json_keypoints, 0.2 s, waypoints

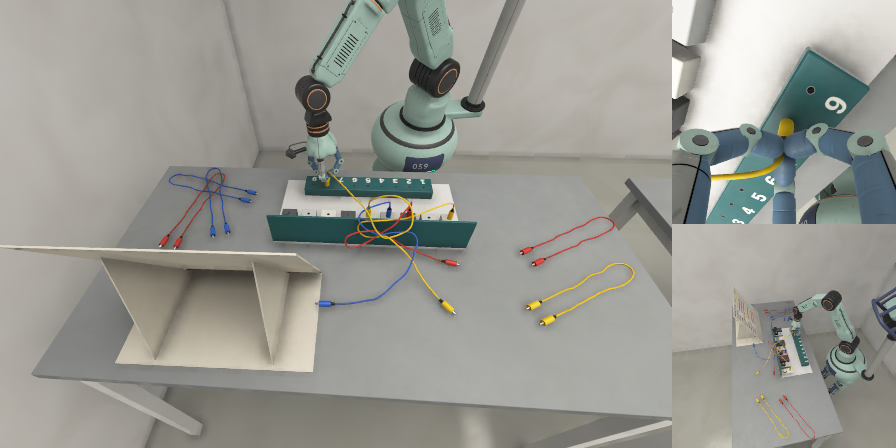R 224 -377 71, 7 9 -99, -98 19 -5, 2, tips 0 -9 132, 7 4 133, -8 5 133. Base. Camera 968 -420 688, -67 6 -74, 11 99 -2
{"arm": {"points": [215.2, -387.7, 190.6, 234.5, -379.4, 72.0, 213.0, -375.1, 70.8], "thumb": [0.0, -8.6, 131.9], "index": [7.1, 4.5, 132.5], "middle": [-8.5, 5.3, 132.7]}, "base": [0.0, 0.0, 0.000]}

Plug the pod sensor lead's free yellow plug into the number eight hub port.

{"arm": {"points": [215.4, -388.2, 177.7, 233.5, -379.1, 59.0, 213.9, -375.2, 58.0], "thumb": [0.0, 0.9, 126.5], "index": [-5.4, -3.1, 123.1], "middle": [5.1, -3.2, 123.3]}}
